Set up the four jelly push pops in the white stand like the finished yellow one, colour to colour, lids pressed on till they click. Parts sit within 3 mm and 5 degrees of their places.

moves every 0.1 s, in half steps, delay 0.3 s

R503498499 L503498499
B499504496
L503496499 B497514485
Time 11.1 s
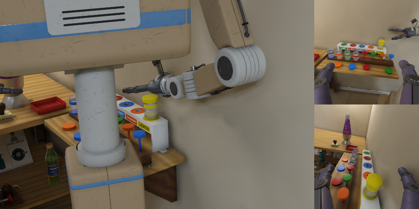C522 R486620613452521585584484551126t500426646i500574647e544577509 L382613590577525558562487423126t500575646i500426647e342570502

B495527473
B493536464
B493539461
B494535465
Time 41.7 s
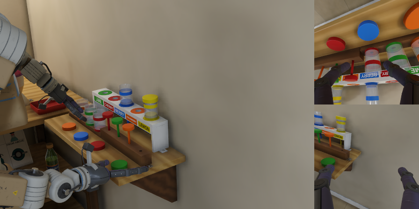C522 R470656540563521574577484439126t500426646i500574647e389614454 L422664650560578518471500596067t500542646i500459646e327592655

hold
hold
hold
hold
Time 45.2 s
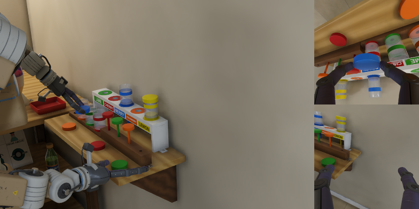C522 R470657541564521574577484439126t500426646i500574647e390614454 L427649651562577510485499599049t500533646i500468646e330584661

L589442526500526500500
L595456537500524500500
L592472544500520500500
L581484544500516500500
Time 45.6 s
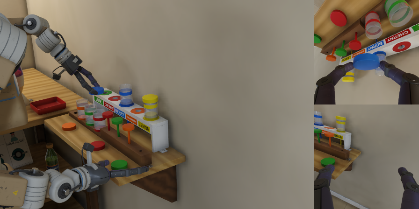C522 R470657541564521574577484438126t500426646i500574647e389614454 L444634654563578497505500600049t500533646i500468646e346579663

L565498537502512501500
L544508525503508499500
L523514514
L507514505
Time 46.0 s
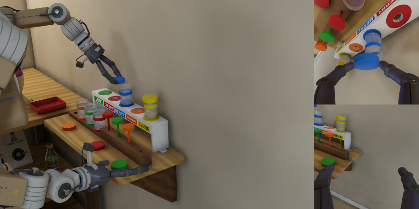C522 R470657541564521574577484438126t500426646i500574647e389614454 L461631663561578488518501598049t500533646i500468646e365574660

hold
L498500499
hold
hold
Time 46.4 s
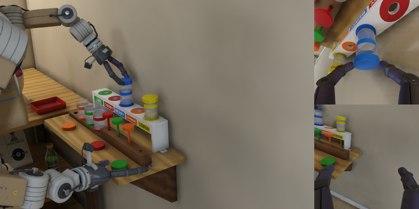C522 R470657540564521574577484439126t500426646i500574647e389614454 L464634665562578488519500598049t500533646i500468646e369574659

L499498497
L499502497
L499506497
L499508497
L499508497
L499508497
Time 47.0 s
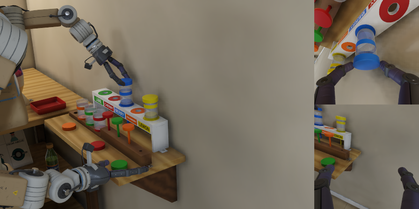C522 R470657540564521574577484439126t500426646i500574647e389614454 L464635665562578488519500598049t500533646i500468646e369574658

L499508497
L499508497
L498504499
L498500499
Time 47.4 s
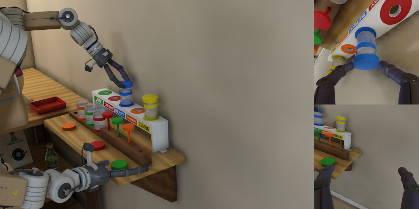C522 R470657540564521574577484439126t500426646i500574647e389614454 L465637665562578488519500598049t500533646i500468646e370575658

hold
hold
Lt500491499i500512498
Lt500499500i500502500
